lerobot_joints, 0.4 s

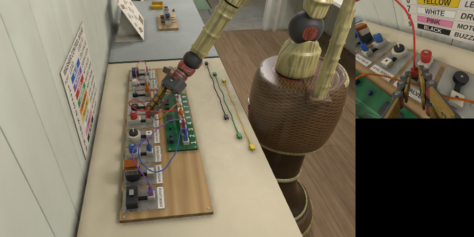R joints -5 -9 96 63 112 38 35, 618 206 63, 55 61 -57, 74 -67 -1, 16. Torso joints 280. Base. Camera 349 1179 807, 13 -78 -62, -99 -15 -1
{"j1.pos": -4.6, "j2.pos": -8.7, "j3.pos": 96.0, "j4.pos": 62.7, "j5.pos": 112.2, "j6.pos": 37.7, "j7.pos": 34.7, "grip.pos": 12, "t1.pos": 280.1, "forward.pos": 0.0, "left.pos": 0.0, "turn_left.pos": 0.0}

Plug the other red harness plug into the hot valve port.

{"j1.pos": -4.6, "j2.pos": -8.7, "j3.pos": 95.9, "j4.pos": 62.8, "j5.pos": 112.0, "j6.pos": 37.6, "j7.pos": 34.8, "grip.pos": 20, "t1.pos": 280.2, "forward.pos": -0.1, "left.pos": 0.0, "turn_left.pos": 0.0}
